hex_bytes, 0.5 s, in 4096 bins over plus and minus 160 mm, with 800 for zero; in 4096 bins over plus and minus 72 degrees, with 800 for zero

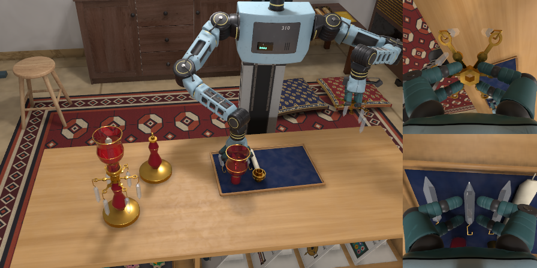R 148 1115 1216, 0 100 0, 98 0 20, 20, tips 19 -18 109, 19 18 109, -19 18 109, -19 -18 109. L 596 887 1300, 2 100 1, -24 1 -97, 21, tips 19 19 109, 19 -19 110, -19 -19 109, -19 19 109. Base. Camera 1118, 0 62 78, 100 -1 0

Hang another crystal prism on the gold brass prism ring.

7FF7FD813800800800E4F80083780B8007C980A8007C380980084380A8037FA7FF800800800F07800800800800800800800800800800800800800800800
